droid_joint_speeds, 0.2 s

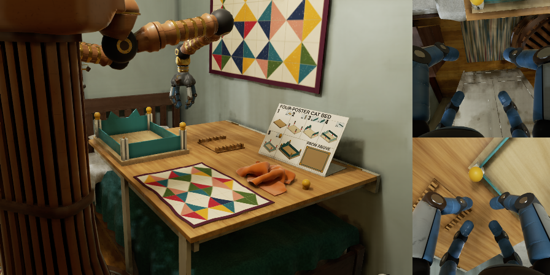R joints 45 103 -109 100 100 -69 1, 703 -246 258, 0 0 -100, 64 77 0, 50, tips 0 -35 179, 34 0 178, 0 35 179, -34 -1 178. L joints -39 80 86 119 -83 -99 12, 577 384 288, 0 0 -100, 1 -100 0, 109, tips 0 64 179, 64 0 178, 0 -64 178, -64 0 178. Torso joints 431. Base. Camera -1072 -936 645, 91 29 -29, 30 -95 2

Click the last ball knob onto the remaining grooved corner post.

[0.00, 0.00, 0.00, 0.00, 0.00, 0.00, 0.00, 0.75, 0.000, 0.000, 0.000, 0.000, 0.000, 0.000, 0.000, 0.000, 0.000, 0.000, 0.000, 0.000, 0.01, 0.00, 0.00, 0.00, 0.00, 0.00, 0.00, 0.44, 0.000, 0.000, 0.000, 0.000, 0.000, 0.000, 0.000, 0.000, 0.000, 0.000, 0.000, 0.000, 0.000, 0.000, 0.000, -0.61]
